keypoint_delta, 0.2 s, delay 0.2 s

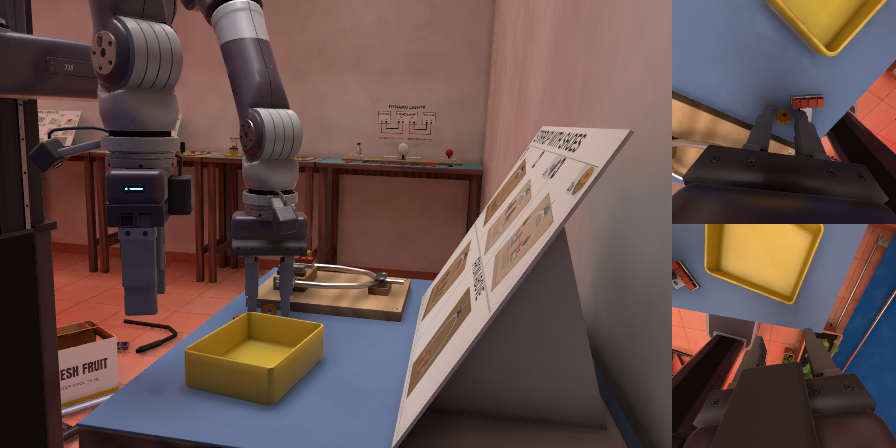R -182 173 547, 1 100 0, 18 0 -98, 56. L -82 246 734, -1 100 1, -99 0 -12, 32. Base. Camera 267, 1 18 98, 100 -3 0

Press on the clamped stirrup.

R500500500 L499501501534501502471500494 B500500500
